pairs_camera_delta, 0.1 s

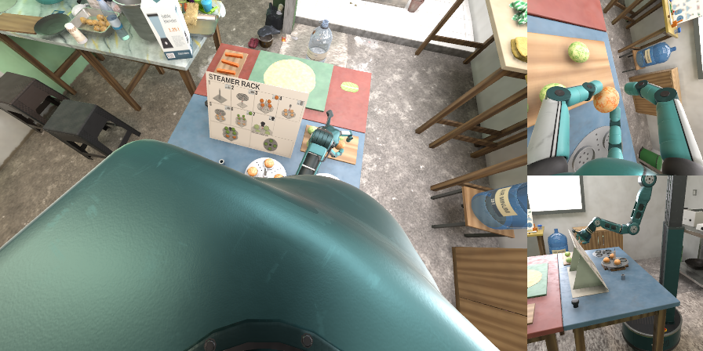R 335 -139 765, 79 7 61, 44 62 -65, 41, tips 0 -30 152, 21 12 151, -26 15 152. Base. Head 37 70. Camera 793, 0 -35 -94

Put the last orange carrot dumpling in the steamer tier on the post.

position x=-44 y=+26 z=-24 rotation rx=-0.5 ry=-0.6 rz=-3.0 grip=-15 thumb thumb_x=+0 thumb_y=+3 thumb_z=-1 index index_x=+0 index_y=+0 index_z=+0 middle middle_x=+4 middle_y=-2 middle_z=-1
